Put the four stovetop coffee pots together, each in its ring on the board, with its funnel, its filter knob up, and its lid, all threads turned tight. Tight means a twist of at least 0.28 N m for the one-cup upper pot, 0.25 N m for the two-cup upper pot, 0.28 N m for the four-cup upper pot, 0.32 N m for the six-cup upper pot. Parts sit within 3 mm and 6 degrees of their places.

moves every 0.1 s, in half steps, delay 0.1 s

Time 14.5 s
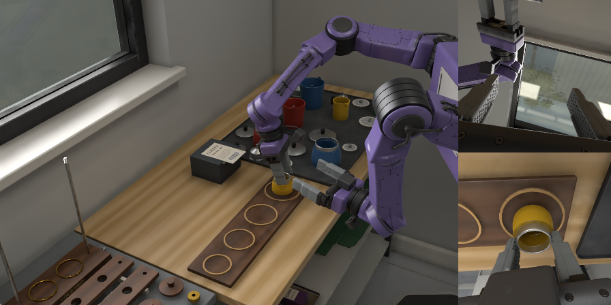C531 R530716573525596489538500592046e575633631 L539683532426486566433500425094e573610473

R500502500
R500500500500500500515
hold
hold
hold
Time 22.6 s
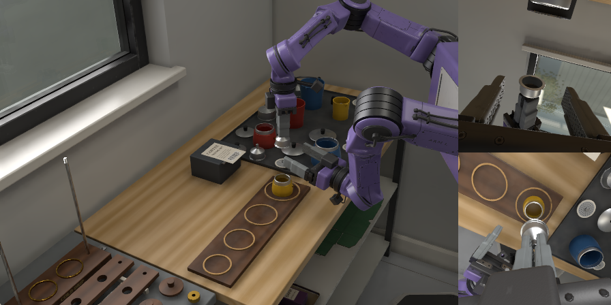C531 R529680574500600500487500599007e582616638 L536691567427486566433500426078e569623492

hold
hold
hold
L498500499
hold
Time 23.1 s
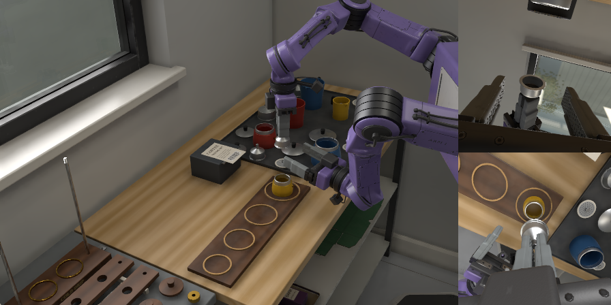C531 R528680574500600500487500599007e582616637 L536691567427486566433500426078e569623492

L499500497
hold
hold
hold
L481496516
L462492534
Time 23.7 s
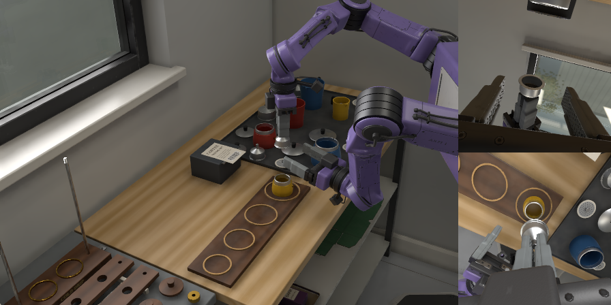C531 R528680574500600500487500599007e582616637 L535691566427486566433500426078e569623492

L449490545499500497500
L452492545
L468494529
L485496514501500498460
L498498503500500500460
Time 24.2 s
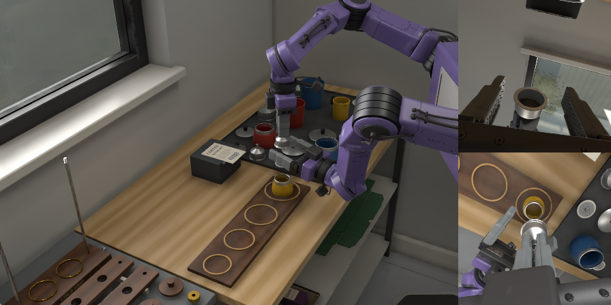C531 R528680574500600500487500599007e582616637 L526689575426487566433501426076e569624495

L500498500500500500460
L500500500500500500490
R502500501501500498525 L500500500500500500490
L501500498500500500490
R500500500
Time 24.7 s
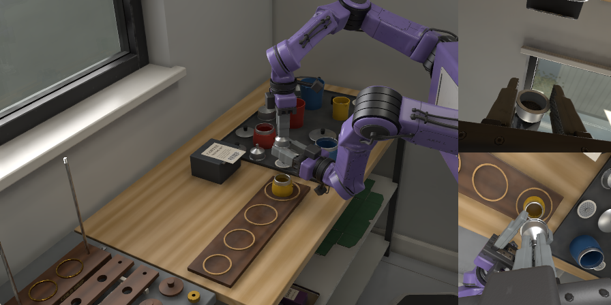C531 R529680574500600500487500599031e582616637 L526689575426487566433501426043e569624495

hold
R500496500 L500498500
R503480502
R509464508500502500500 L500500500505500496500
R528462527499506497500 L500504500527504472500
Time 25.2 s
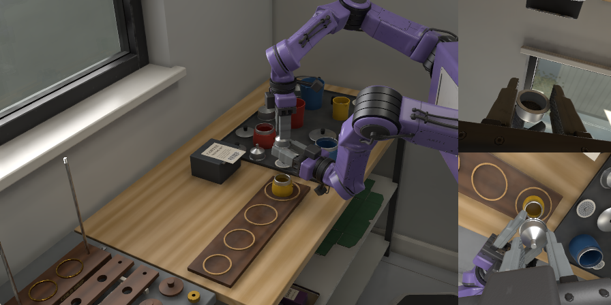C531 R529679574500600500487500599032e582616637 L526689575426487567433501426043e569624495

R550474547500508493500e536488549 L500508500552508446500
R570498568500512490500e549502570 L500512500568510426500
R584522580501514488500e558514581 L500512500573510422500
R589544586501514488500e564522583 L500512500573510422500
R592556585502514487500e569532584 L502512501575508423500
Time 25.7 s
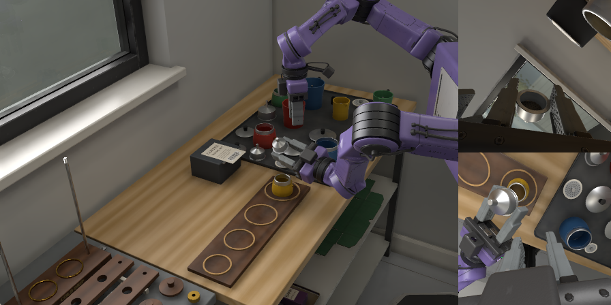C531 R540675585505600500494500600032e592614649 L526691575425492566442555440043e567630486

R591562583502514487500e570540578 L502512501575506423500
R591564583502514487500e575546571 L500512500576504421500
R590566581501516488500e583554567 L498512499575502420500
R588566583499516487500e591562563 L499512497573502422500
R587568582499514487500e595566553 L501510498573500422500
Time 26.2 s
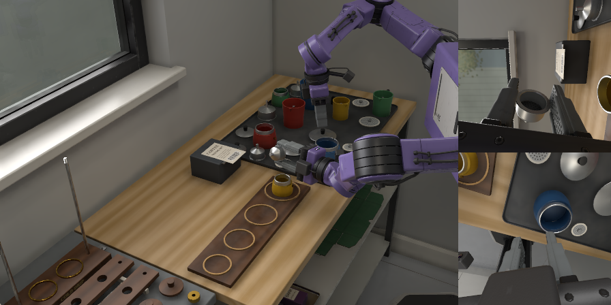C531 R563691606514599499507500600032e613627670 L525694575425501567499600498043e566642472

R586570579499514487500e602572546 L500510500575496423500
R584576575501514488500 L500512500576494421500
R581582573501512488500 L498512499576494421500
R576590569500512490500 L501512498575492423500
R567590561500510490500 L501512498573490422500
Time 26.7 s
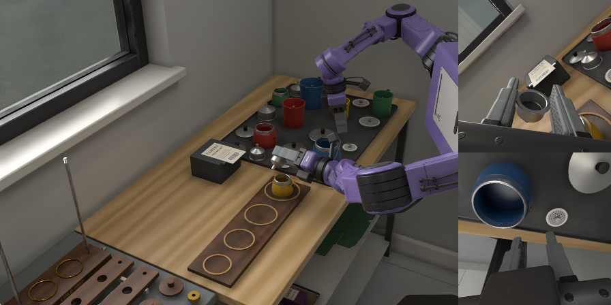C531 R580706622522598496517501599032e633641677 L526696575426507567550572548043e568651466

R545564541 L501516498571490425500
R521532519502502497500 L500518500565490431500
L498514499545492453500
hold
hold
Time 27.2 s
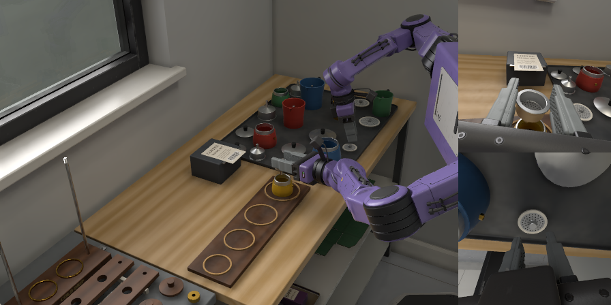C531 R589718631526597494521500598032e645648678 L525700575427514566567501574043e572662461

R502500501
hold
hold
hold
R500524500 L504512498510500500500
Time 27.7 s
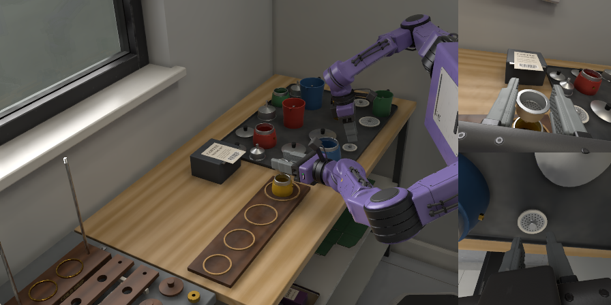C531 R590718631526597495521500598032e645648678 L525700575426514566567500574043e572662461

R500546500 L504526498518500498500
R500546500 L504546498517500500500
R500526500 L501554498510500500500
L501548498
L501530498
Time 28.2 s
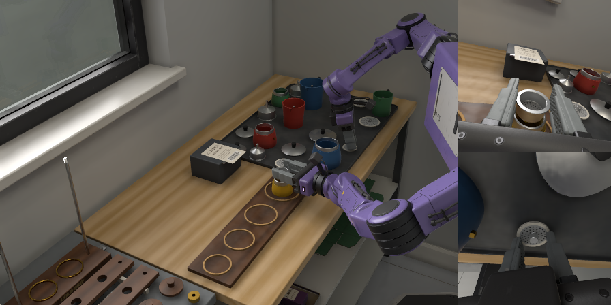C531 R590726631526596495521500598032e642647678 L526709575427508567567492574043e575671461

L500514500
L500508500
L500504500
R500500500500500500468 L500502500500500500535
hold
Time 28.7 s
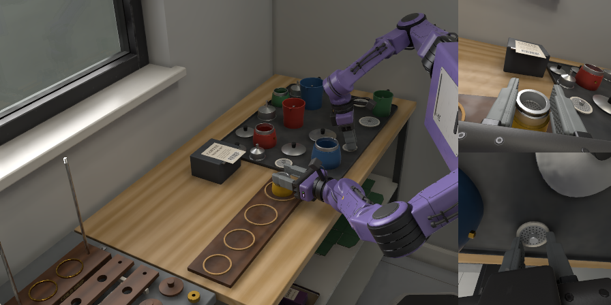C531 R590726631526597495521500598018e642647678 L526711575426508567567492574058e575672462

hold
hold
R501496498 L505500496498500499500
R499482497 L522502479495500497500
R495462494 L541508462487500494500
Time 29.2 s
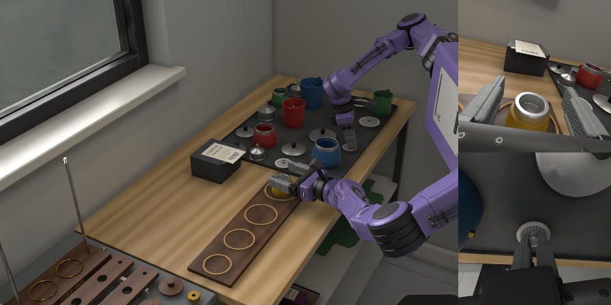C531 R590725631526596495521500598010e643647678 L527711574427509567567492574078e575672462

R483434483 L551524455474502485500
R470414470500498500500 L547538460463502479500e496462471
R453410453500496500500 L530532474471502482500
R436418438500494500500 L514518487484500491500
R416444420500492500500
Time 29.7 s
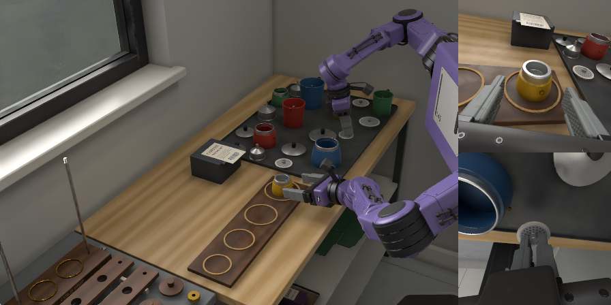C531 R581707623525597495519500598010e632640677 L536717566429530564567500574078e575665455

R406470408498492499500e349420447
R398490398498492499500e349436430
R395496396497492501500e363460420
R395500396498492503500
R395500396498492503500
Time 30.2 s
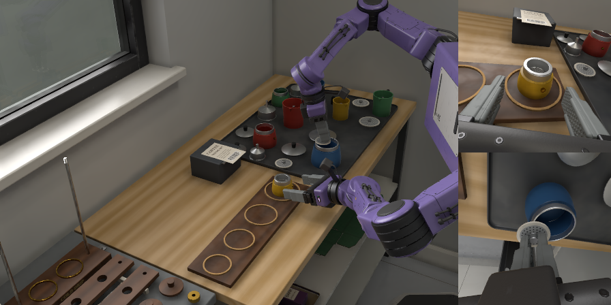C531 R558703601527596497512499599010e598626661 L536717566429531564567500574078e575665455

R394504397498490503500
R394510397499490502500e408512388
R395520398499492502500e417528382
R403526404499492502500e431538385
R435522436
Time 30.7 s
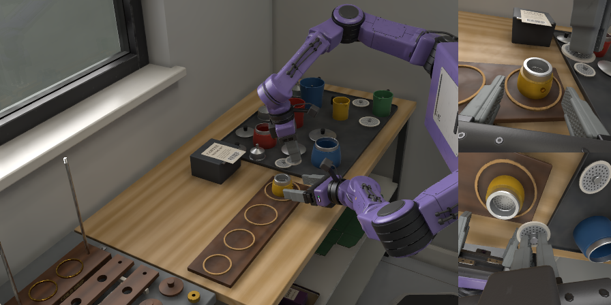C531 R536705579528596499506499600010e580627640 L536717566429531564567500574078e575665455

R470512470
hold
hold
R499502502499500502500
hold
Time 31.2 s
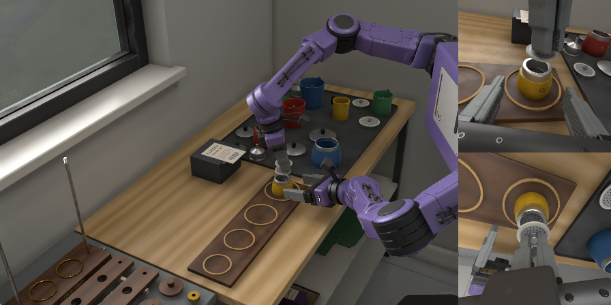C531 R531707573526597499504500600010e575630629 L536717566429531564567500574078e575665455

hold
R500514500
R499526502
R500530500
R500522500
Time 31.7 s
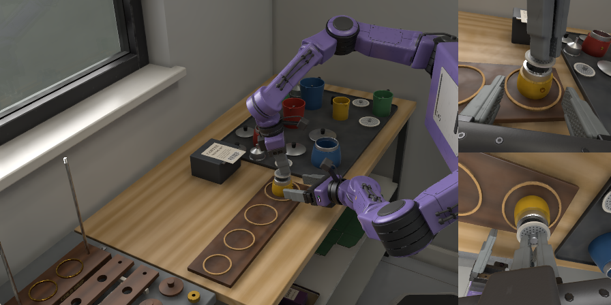C531 R530710573526597499504500600010e574631629 L536717566429531564567500574078e575665455

R500514500
hold
R500502500
R500500500500500500521
hold
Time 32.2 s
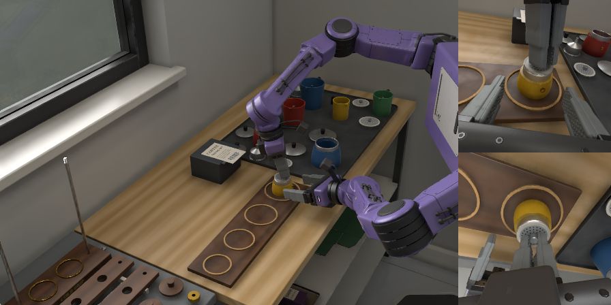C531 R530712573526597499504500600010e574633629 L536717566429531564567500574078e575665455

hold
hold
R502498501
R502486504
R506472512502502501500
R519464535501506503500
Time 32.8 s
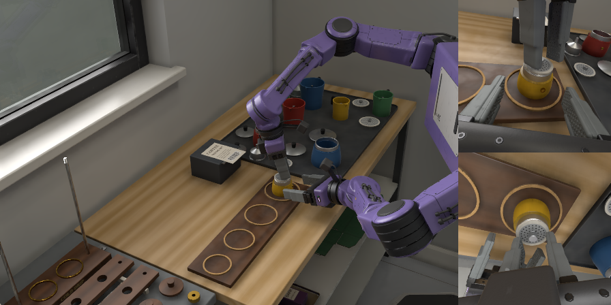C531 R530711574526597499504500600031e574632629 L536717566429531564567500574078e575665455

R535462565499508504540e538472575
R549466595501512506540e559474601
R559470611501514506523e577480614
R564474622501516506500e591486614
R567474624501516506500e603492608
